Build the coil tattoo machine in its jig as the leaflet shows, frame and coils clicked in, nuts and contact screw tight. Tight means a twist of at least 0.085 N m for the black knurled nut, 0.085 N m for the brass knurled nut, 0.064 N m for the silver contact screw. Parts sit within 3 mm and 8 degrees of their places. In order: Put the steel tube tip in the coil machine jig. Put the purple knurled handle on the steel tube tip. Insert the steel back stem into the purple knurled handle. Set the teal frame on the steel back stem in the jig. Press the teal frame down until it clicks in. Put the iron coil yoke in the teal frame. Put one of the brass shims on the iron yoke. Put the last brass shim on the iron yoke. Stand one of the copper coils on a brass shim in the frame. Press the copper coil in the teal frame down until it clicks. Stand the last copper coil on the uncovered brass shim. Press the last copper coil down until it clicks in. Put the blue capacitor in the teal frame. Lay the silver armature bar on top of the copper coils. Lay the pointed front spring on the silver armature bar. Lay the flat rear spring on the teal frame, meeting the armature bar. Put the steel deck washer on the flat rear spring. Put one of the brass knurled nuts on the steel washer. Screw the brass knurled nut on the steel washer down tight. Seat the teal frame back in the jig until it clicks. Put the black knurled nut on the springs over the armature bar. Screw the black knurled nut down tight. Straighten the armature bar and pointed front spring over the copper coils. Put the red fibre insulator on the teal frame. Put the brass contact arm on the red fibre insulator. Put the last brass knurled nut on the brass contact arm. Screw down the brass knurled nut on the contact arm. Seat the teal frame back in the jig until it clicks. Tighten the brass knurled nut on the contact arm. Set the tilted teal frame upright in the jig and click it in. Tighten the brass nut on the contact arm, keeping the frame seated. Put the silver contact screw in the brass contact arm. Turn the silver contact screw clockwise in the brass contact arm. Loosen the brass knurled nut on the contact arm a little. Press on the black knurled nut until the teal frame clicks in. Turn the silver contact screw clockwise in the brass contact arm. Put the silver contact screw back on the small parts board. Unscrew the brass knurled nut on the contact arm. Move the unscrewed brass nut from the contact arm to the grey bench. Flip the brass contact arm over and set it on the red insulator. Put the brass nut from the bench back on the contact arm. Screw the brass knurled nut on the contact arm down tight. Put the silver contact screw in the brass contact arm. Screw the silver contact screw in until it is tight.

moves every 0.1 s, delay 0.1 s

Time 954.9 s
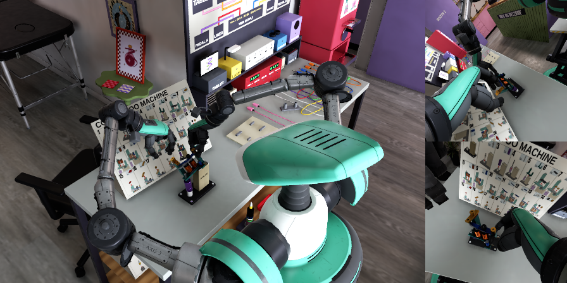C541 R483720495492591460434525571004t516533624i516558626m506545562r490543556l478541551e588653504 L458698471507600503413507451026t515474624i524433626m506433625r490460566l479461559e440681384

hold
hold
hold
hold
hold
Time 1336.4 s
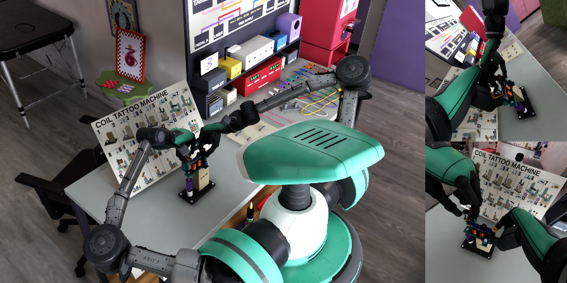C541 R491722498470590468423497564003t515534624i516560625m506545563r490542556l478542551e601643496 L477711482511598515445518419012t515472624i515434625m507456574r490460566l479461560e438688379

L502498501497500502500
L501498500497500502500
L500497500497501502500
hold
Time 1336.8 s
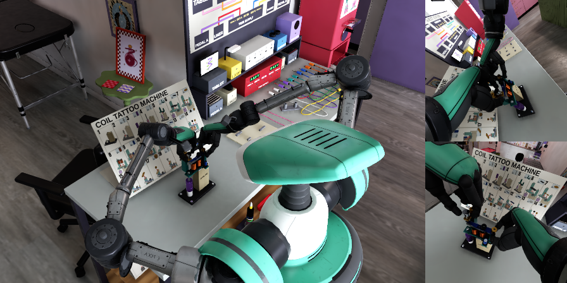C541 R491722498470590468423497564003t515534624i516560625m506545563r490542556l478542551e601643496 L477711483508599511444514418012t515472624i515434625m507456574r490460566l479461560e439686380

L501498501498501501500
L501498501497500502500
L501498501497501502500
L500499501497501502500
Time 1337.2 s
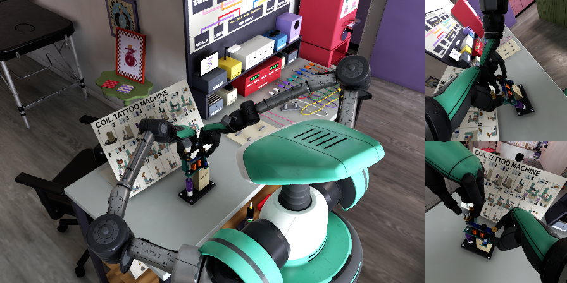C541 R491722498470590468423497564003t515534624i516560625m506545563r490542556l478542551e601643496 L477710483507600507443510418012t515472624i515434625m507456574r490460566l479461560e440685383

L500499500498501502500
L500498500497500502500
L501498500497500502500
hold
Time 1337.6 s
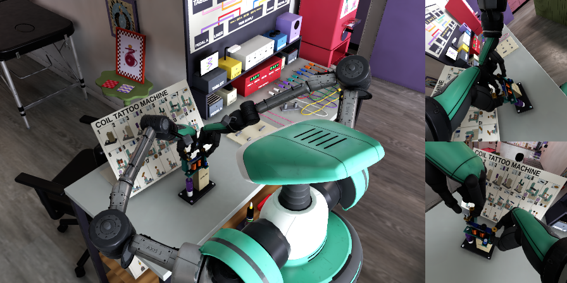C541 R491722498470590468423497564003t515535624i516560625m506545563r490542556l478542551e601643496 L477710483504600503442505419012t515472624i515434625m507456574r490460566l479461560e441683385

hold
L500499500
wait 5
L500499499
hold
hold
L501500499
hold
hold
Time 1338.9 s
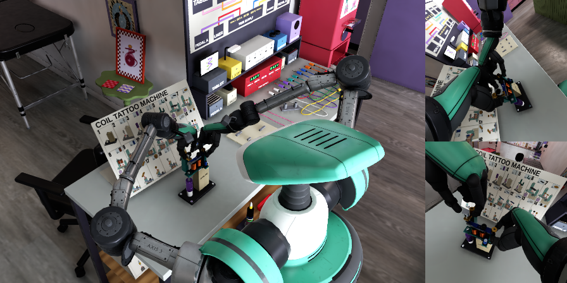C541 R491722498470590468423497564003t515534624i516560625m506545563r490542556l478542551e601643496 L477709483503600502442503419012t515472624i515434625m507456574r490460566l479461560e441683386

L501499499
L502499499t500497500i500502500
Lt500496500i500503500
Li500503500
Lt499497500i500503500
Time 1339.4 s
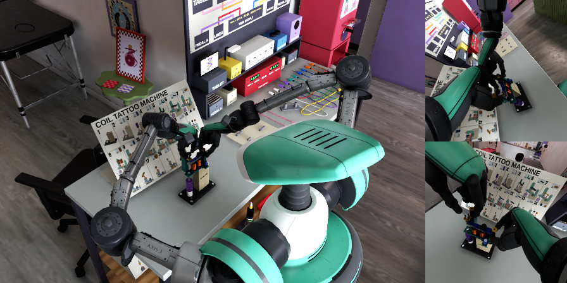C541 R491722498470590468423497564003t515534624i516560625m506545563r490542556l478542551e601643496 L477709483503600502442503418008t515469624i515436625m507456574r490460566l479461560e441683386

Lt499497500i500503500
Lt500497500i501504500
Lt500497500
Lt500499500i500501500
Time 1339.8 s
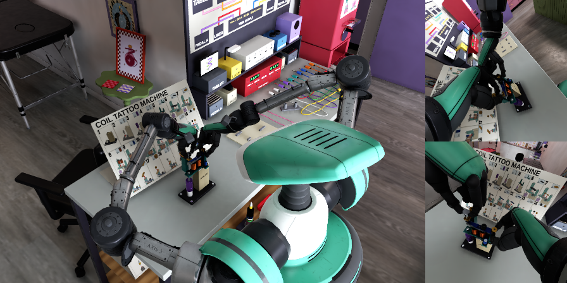C541 R491722498470590468423497564003t515534624i516560625m506545563r490542556l478542551e601643496 L477709483503600502442503418005t515467624i516439625m507456574r490460566l479461560e441683386

Lt501495498i501505498m500500498r500499499l500500498
Lt501491497i501509497m500500497r501500497l501500497
Li501508497m500500497
Lt501491498i501508498m500500497r500500497l501499497
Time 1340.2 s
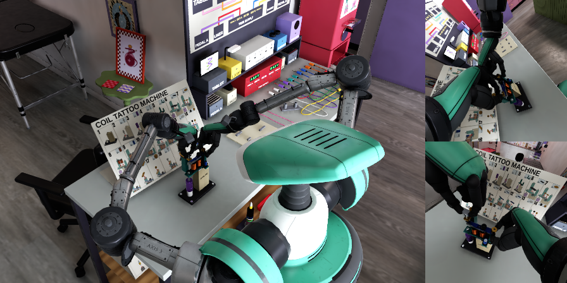C541 R491722498470590468423497564003t515534624i516560625m506545563r490542556l478542551e601643496 L477709483503600502442503419003t515466624i516440625m507456572r490460564l479461558e441683386

Lm500500497r500500497
Lm500500497r500500497l501499498
Lm500500497r500500497l500500498
hold
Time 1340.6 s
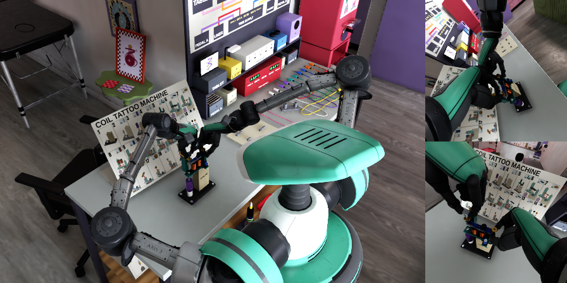C541 R491722498470590468423497564003t515534624i516560625m506545563r490542556l478542551e601643496 L477709483503600502442503419003t515466624i516440625m507456569r490460561l479460555e441683386

Lm500500497r500499497l500500498
hold
Lm500500497l500499498
Lm500500497r499499499
hold
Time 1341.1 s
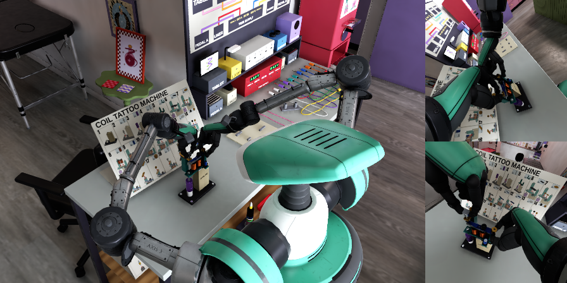C541 R491722498470590468423497564003t515534624i516560625m506545563r490542556l478542551e601643496 L477709483503600502442503419003t515466624i516440625m507456564r491459557l479460552e441683386

L500498500
L500497499m500499499r500499499l500499499
L501496499
L501497499
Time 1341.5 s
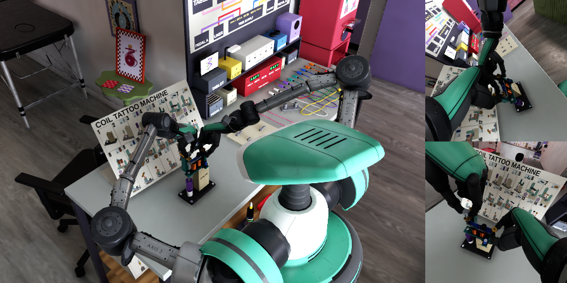C541 R491722498470590468423497564003t515534624i516560625m506545563r490542556l478542551e601643496 L477709483503600502442503419003t515466624i516440625m507456563r490458557l478459551e441682386

hold
hold
L501499500
L501499501
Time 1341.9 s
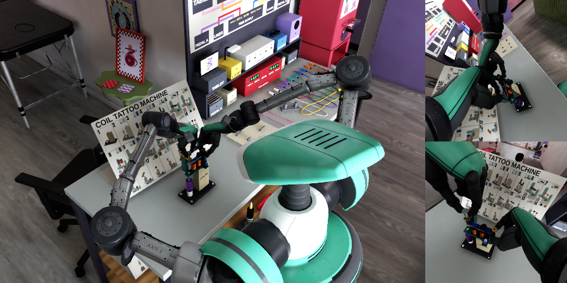C541 R491722498470590468423497564003t515534624i516560625m506545563r490542556l478542551e601643496 L477708483503600502442503418003t515466624i516440625m507455562r490458556l478458551e441682386

L501499501
L502499501
hold
hold
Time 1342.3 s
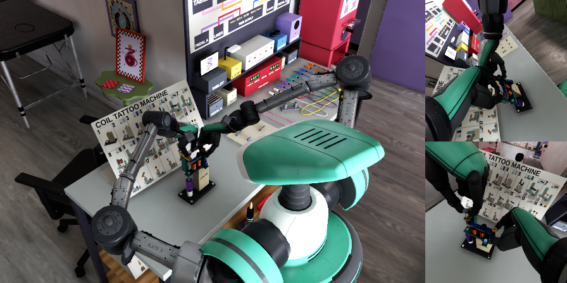C541 R491722498470590468423497564003t515534624i516560625m506545563r490542556l478542551e601643496 L478708483503600502442503419004t515466624i516440625m507455562r490458556l478458551e441682386

hold
L501500500
hold
L501501500
hold
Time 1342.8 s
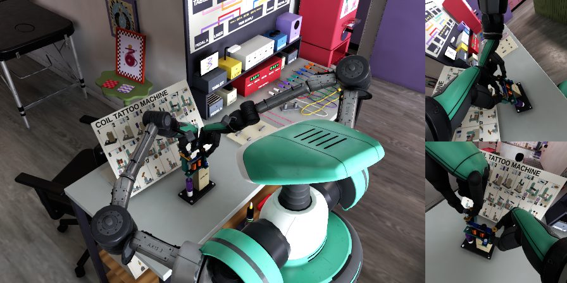C541 R491722498470590468423497564003t515534624i516560625m506545563r490542556l478542551e601643496 L478708483503600502442503418004t515466624i516440625m507455562r490458556l478458551e441682386

L500501500
L500501500
hold
L501501500
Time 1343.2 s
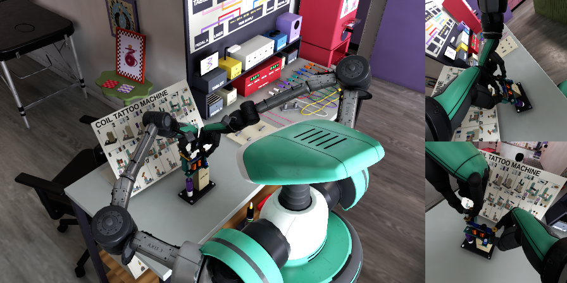C541 R491722498470590468423497564003t515534624i516560625m506545563r490542556l478542551e601643496 L478709484503600502442503419004t515466624i516440625m507455562r490458556l478458551e441682386

L501501500
hold
hold
hold
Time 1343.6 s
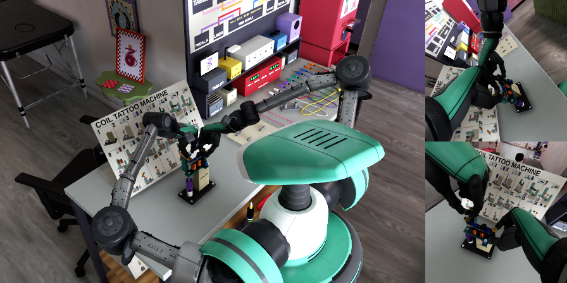C541 R491722498470590468423497564003t515534624i516560625m506545563r490542556l478542551e601643496 L478709484503600502442503418004t515466624i516440625m507455562r490458556l478458551e441683386

L501499499
L500498499
L500497499
L500497499
L500497499
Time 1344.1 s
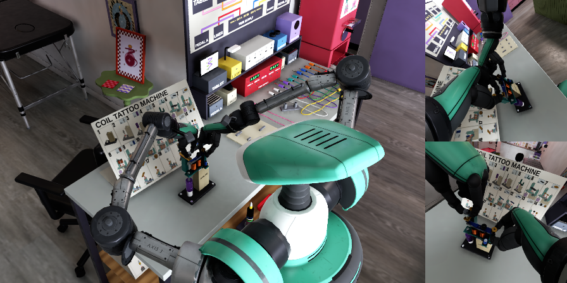C541 R491722498470590468423497564003t515534624i516560625m506545563r490542556l478542551e601643496 L478709483503600502442503419004t515466624i516440625m507455562r490458556l478458551e441682386

hold
L500498499
hold
hold
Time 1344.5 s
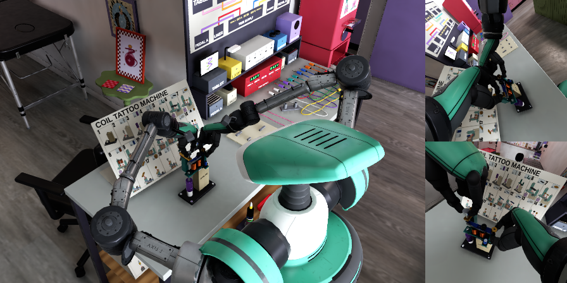C541 R491722498470590468423497564003t515534624i516560625m506545563r490542556l478542551e601643496 L477708483503600502442503419004t515466624i516440625m507455562r490458556l478458551e441682386

hold
L500500499
L499500498
hold
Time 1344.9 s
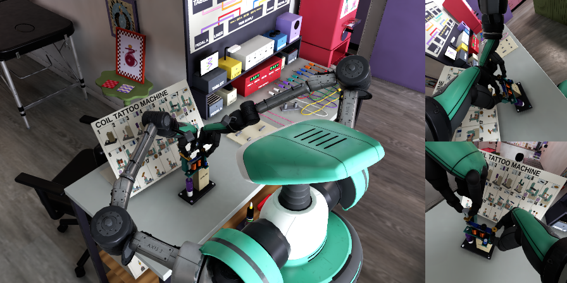C541 R491722498470590468423497564003t515534624i516560625m506545563r490542556l478542551e601643496 L477708483503600502442503418004t515466624i516440625m507455562r490458556l478458551e441682386

L499499498
hold
hold
hold
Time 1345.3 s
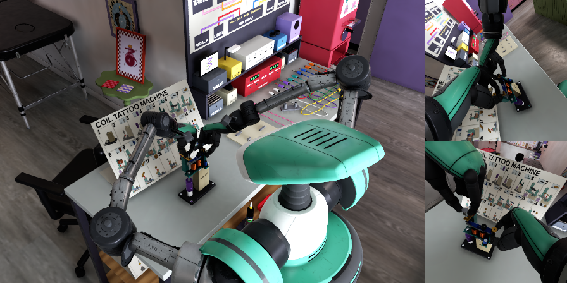C541 R491722498470590468423497564003t515534624i516560625m506545563r490542556l478542551e601643496 L477708483503600502442503418004t515466624i516440625m507455562r490458556l478458551e441682385

hold
L501500499
L501501499
hold
L500501499
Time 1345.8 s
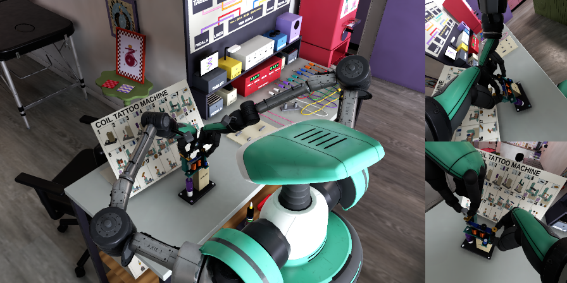C541 R491722498470590468423497564003t515534624i516560625m506545563r490542556l478542551e601643496 L477708482503600502442503419003t515466624i516440625m507455562r490458556l478458551e441682385

L500501500
L500501500
L500501500t502492497r500499500
L500501499
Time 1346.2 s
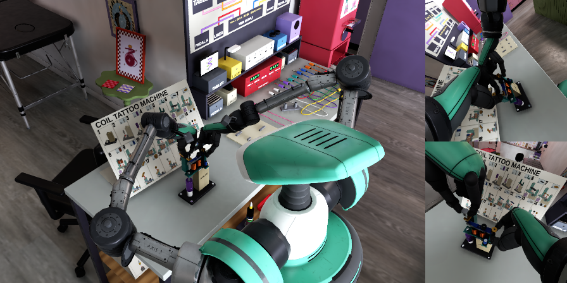C541 R491722498470590468423497564003t515534624i516560625m506545563r490542556l478542551e601643496 L477709483503600502442503419003t515466624i516440625m507455562r490458556l478458551e441683385

hold
hold
hold
hold
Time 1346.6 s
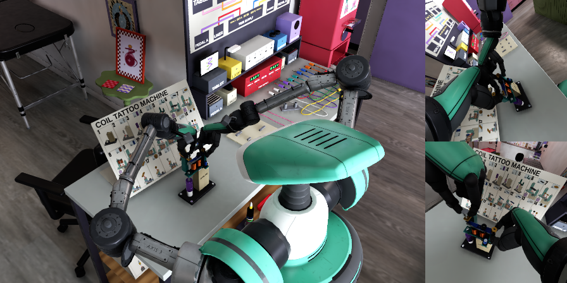C541 R491722498470590468423497564003t515534624i516560625m506545563r490542556l478542551e601643496 L477709483503600502442503419003t516465624i516439625m507455562r490457556l478458551e441683385

L501500500
hold
L502500500
hold
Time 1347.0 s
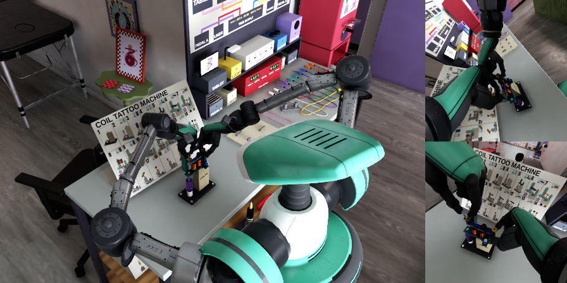C541 R491722498470590468423497564003t515534624i516560625m506545563r490542556l478542551e601643496 L477709483503600502442503418003t516465624i516440625m507455562r490457556l478458551e441683385

hold
L501499500
hold
hold
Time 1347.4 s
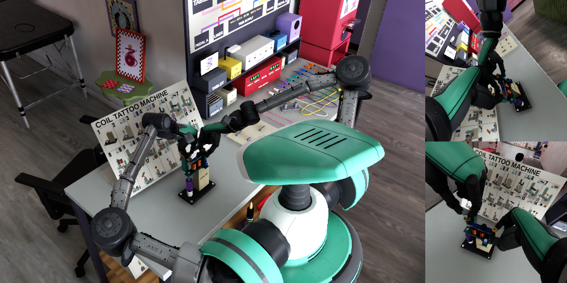C541 R491722498470590468423497564003t515534624i516560625m506545563r490542556l478542551e601643496 L477709483503600502442503419003t516466624i516440625m507455562r490457556l478458551e441683386

hold
Lt500497499i500503499m500500501r500500501l500500501
Lt500504500i500496500m500500502r500501502
Lt500505500i500495500m500500503l500501502
Lr500501502l501501502
